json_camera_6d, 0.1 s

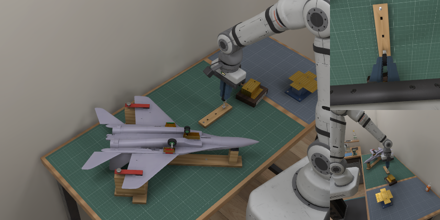R 201 -53 1520, 0 70 72, -67 -53 52, 8. Camera 1131, 0 -70 -72
{"arm": {"position": [0.201, -0.053, 1.520], "rotation": [-0.740, 0.484, -0.468, -0.673, -0.529, 0.517], "gripper": 0.008}}

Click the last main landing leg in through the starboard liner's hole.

{"arm": {"position": [0.198, -0.064, 1.503], "rotation": [-0.751, 0.475, -0.458, -0.660, -0.528, 0.535], "gripper": 0.000}}
